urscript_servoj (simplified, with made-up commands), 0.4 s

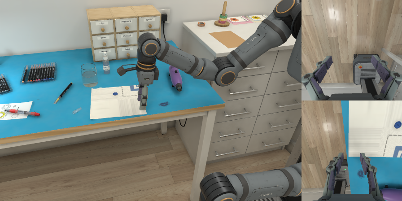R joints 39 5 81 4 -114 4, 603 -250 806, 11 -1 -99, -9 -100 0, 50. L joints 21 0 78 0 -99 0, 532 217 637, 0 0 -100, 0 -100 0, 106. Torso joints 586. Camera 773 518 1367, -21 -79 -58, -97 25 1
right: servoj([0.6862, 0.0826, 1.4119, 0.0655, -1.9829, 0.0720])
right: rq_move(136)
left: servoj([0.3744, -0.0005, 1.3625, -0.0012, -1.7352, -0.0002])
left: rq_move(0)
set_torso([0.586])

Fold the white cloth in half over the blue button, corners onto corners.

right: servoj([0.6796, 0.0822, 1.4068, 0.0652, -1.9724, 0.0719])
right: rq_move(206)
left: servoj([0.3740, -0.0006, 1.3592, -0.0016, -1.7319, -0.0002])
